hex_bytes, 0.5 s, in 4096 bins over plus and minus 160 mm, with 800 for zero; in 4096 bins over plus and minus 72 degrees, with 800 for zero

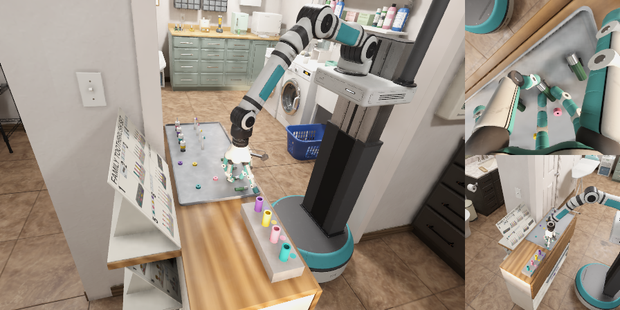R 69 613 825, 0 100 0, -96 0 -29, 28, tips 0 -20 147, 113 -37 129, 14 18 147, -13 17 147, -113 -37 129. Base. Camera 632, 5 53 85, 100 -9 0

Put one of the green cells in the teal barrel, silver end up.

800800800800800800F2A8008317DE7788298687E57DF7E681E7E07E088382F872800800800
